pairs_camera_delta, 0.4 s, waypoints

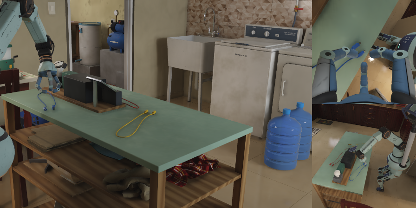R -507 -57 1838, 19 96 -22, -62 -5 -79, 30, tips 0 -23 132, 20 11 133, -20 12 133. Base. Camera 565, 3 -96 -28

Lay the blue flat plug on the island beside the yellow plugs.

position x=+1 y=+39 z=+27 rotation rx=-1.0 ry=+0.1 rz=-0.4 grip=+1 thumb thumb_x=+0 thumb_y=+0 thumb_z=+0 index index_x=+0 index_y=+0 index_z=+0 middle middle_x=+0 middle_y=+0 middle_z=+0 | base forward=+0 left=+0 turn_left=+0.0
